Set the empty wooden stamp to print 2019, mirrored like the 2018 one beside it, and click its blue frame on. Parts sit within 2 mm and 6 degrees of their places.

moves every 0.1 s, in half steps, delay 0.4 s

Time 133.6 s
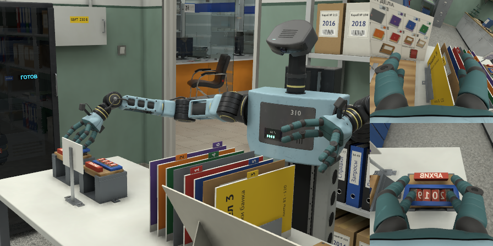C511 R403604688441565452437500578079t519451633i519546634m481541634r481457635e508581733 L576565528415538463450467580112t519566631i519434631m481434631r481566631e695565562

R502492501
hold
Rt500497500
hold
Ri500501500r500499500
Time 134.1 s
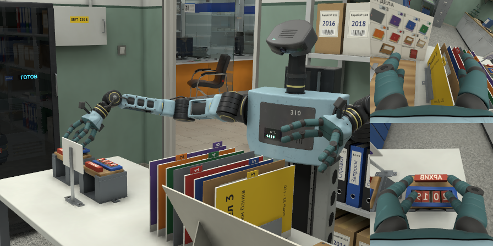C511 R402602688441565452437500578066t519457632i519539633m481538632r481461633e508581732 L576565528415538463450467580112t519566631i519434631m481434631r481566631e695565562

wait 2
Rt500493500i500508500m500507500r500493500
Rm500508500
hold
Rr500497500
R504500500r500498500
R505504499
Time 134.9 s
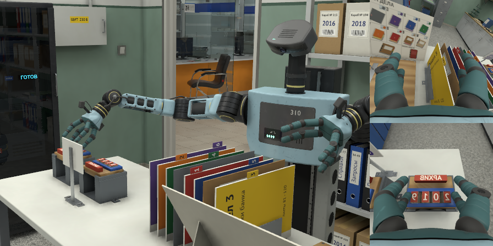C511 R402602688441565452437500578088t519448631i519551631m481551631r481448631e508581732 L576565528415538463450467580112t519566631i519434631m481434631r481566631e695565562

R505510499
R504514498
R503516499
R503514499
R502512501
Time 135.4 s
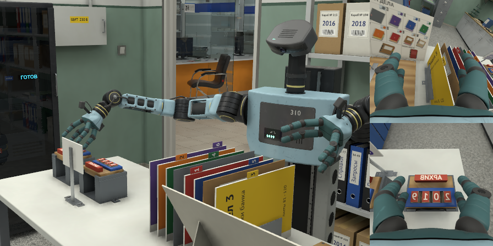C511 R403602688441565452437500578099t519442631i519558631m481558631r481442631e508581733 L576565528415538463450467580112t519566631i519434631m481434631r481566631e695565562

R503510502
R503510502
R503512499
R502514501
Rm500499500
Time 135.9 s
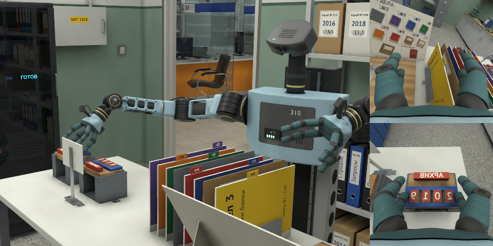C511 R403605688441565452437500578099t519442631i519558631m481558631r481442631e509581733 L576565528415538463450467580112t519566631i519434631m481434631r481566631e695565562

hold
Rm500498500
hold
hold
R499516502m500497501
R499518502
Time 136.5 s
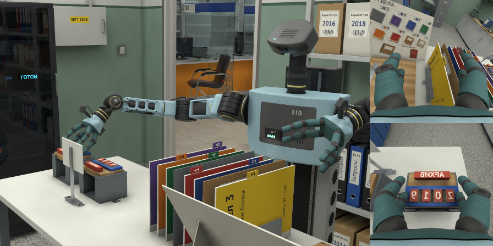C511 R403606687440564452437500578099t519442631i519558631m481559630r481442631e509581733 L576565528415538463450467580112t519566631i519434631m481434631r481566631e695565562

R501522503
R499524502m500496501
hold
Rr500498500
R498524503m500495502
Rm500494502
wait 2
R498526503m500493502
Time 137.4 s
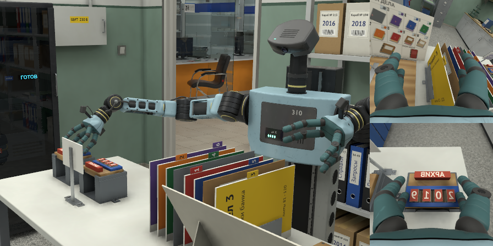C511 R403606687440564452437500578099t519442631i519558631m481560630r481443631e509581733 L577565528415537463450467580112t519566631i519434631m481434631r481566631e695565562

R498530503r500497500
R498532503
Rm500492502
R498532503
Rm500492503r500497500
Rm500491503
hold
Rr500496500
Rm500490502
R496524502e503510499
